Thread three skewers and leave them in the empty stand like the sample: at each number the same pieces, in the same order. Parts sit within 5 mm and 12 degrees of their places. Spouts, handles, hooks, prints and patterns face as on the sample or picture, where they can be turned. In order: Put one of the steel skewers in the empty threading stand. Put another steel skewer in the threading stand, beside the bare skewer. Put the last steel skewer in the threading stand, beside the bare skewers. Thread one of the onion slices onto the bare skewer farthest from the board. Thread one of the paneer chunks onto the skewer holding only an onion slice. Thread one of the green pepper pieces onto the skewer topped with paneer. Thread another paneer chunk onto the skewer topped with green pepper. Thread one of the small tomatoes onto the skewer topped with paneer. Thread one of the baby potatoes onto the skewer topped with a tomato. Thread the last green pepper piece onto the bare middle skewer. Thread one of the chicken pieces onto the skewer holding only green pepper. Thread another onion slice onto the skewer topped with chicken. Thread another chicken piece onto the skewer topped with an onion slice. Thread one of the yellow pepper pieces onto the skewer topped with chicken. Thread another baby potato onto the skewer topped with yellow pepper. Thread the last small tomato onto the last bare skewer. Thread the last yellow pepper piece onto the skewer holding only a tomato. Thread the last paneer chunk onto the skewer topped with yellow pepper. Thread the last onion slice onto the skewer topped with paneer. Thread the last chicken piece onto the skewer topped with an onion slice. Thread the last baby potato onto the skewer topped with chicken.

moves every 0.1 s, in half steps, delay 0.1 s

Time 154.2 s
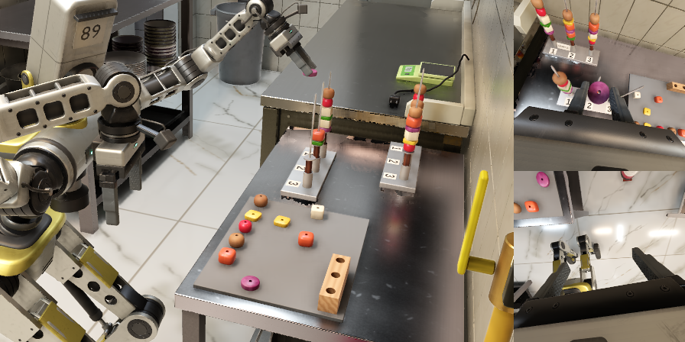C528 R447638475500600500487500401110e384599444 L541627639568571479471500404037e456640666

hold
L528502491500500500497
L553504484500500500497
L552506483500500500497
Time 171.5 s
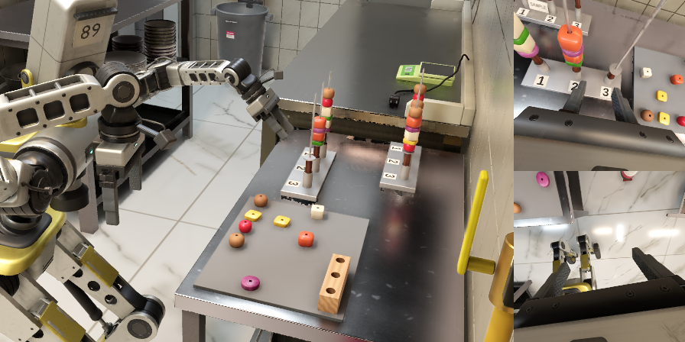C528 R447638475500600500487500401110e384598444 L527669624568570478469500405046e435649679

L488536393499506501500
L495534391500506500500
L498536391500506500500
L501534391500506500500
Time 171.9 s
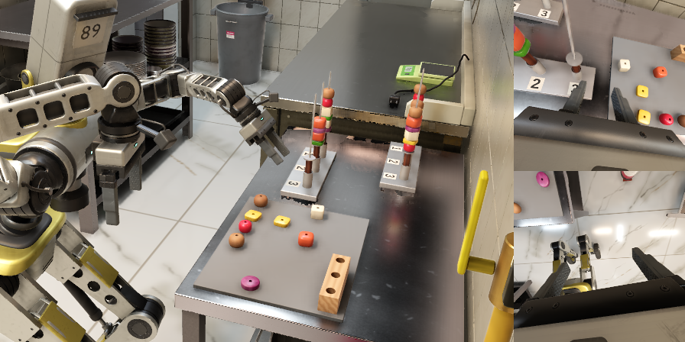C528 R447638475500600500487500401110e384599444 L524677601566571475465500407046e447652673

L502534392500506500500
L504532397e569522430
L504532402500504500500e560516430
L502524419
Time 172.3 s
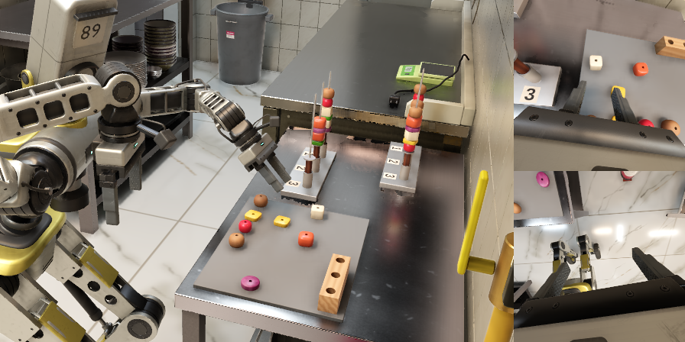C528 R447638475500600500487500401110e384598444 L524684578565571472461500408046e462657659

L501518441
L501510470
L501504490
hold
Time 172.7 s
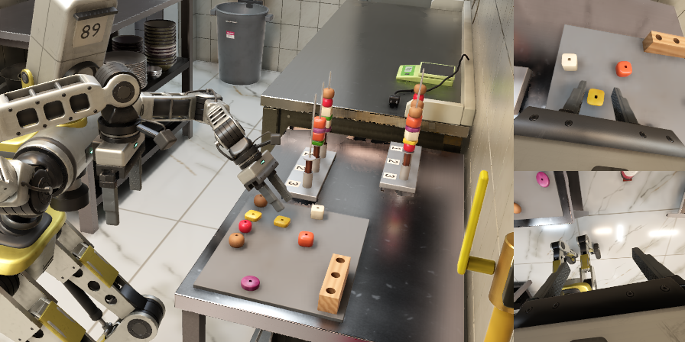C528 R447638474500600500487500401110e384598444 L524688565565571472460500408046e470660649

hold
L499516501
L499534501500496500500
L500544500
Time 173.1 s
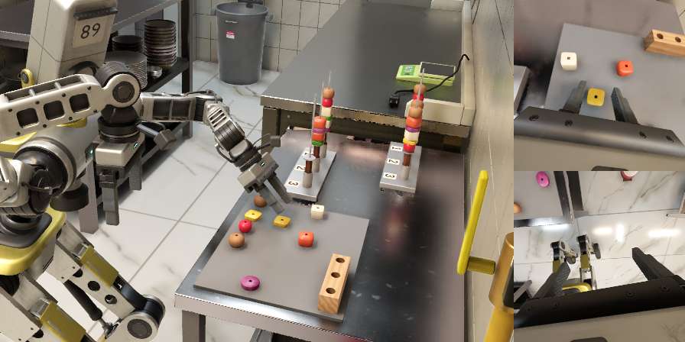C528 R447638475500600500487500401110e384598444 L524691565565571472460500408046e470661649

L500544500
L500534500
L500524500
L500512500
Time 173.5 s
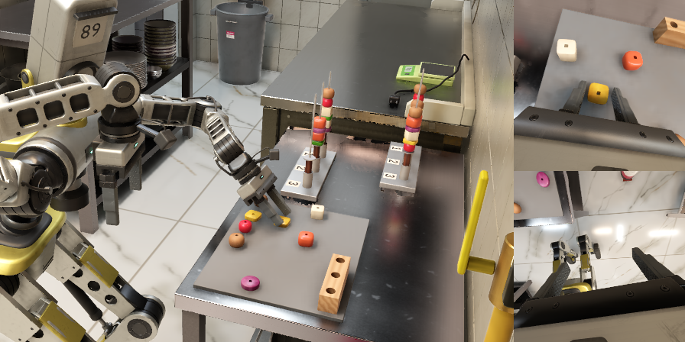C528 R447638475500600500487500401110e384598444 L524699565565571473462500408046e469665649

hold
hold
L500500500500500500497
hold
hold
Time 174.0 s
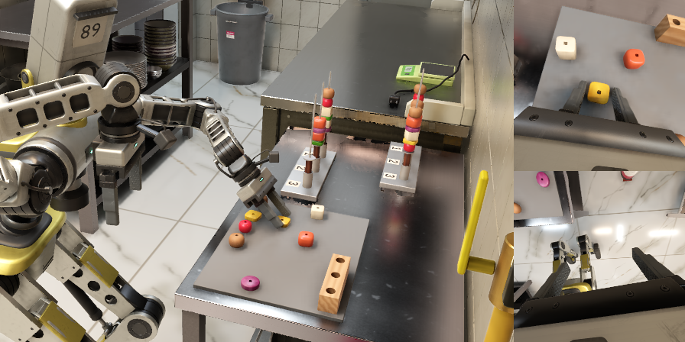C528 R447638475500600500487500401110e384598444 L524700565565571473462500408044e468666649

L500500500500500500497
hold
L500500500500500500497
hold
